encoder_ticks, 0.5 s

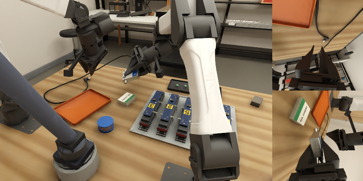R joints 29 44 71 64 28 -16, 351 24 76, -42 77 -48, -46 27 85, 19. L joints 35 -2 119 47 115 21, 324 189 73, 44 21 -87, 11 95 29, 23. Camera -186 -238 393, 77 33 -54, 39 -92 -1
2376,2554,2857,2775,2371,1871,19,2441,2027,3401,2587,3359,2285,23

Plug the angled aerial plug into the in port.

2376,2554,2857,2775,2371,1871,9,2378,2032,3414,2601,3379,2591,23
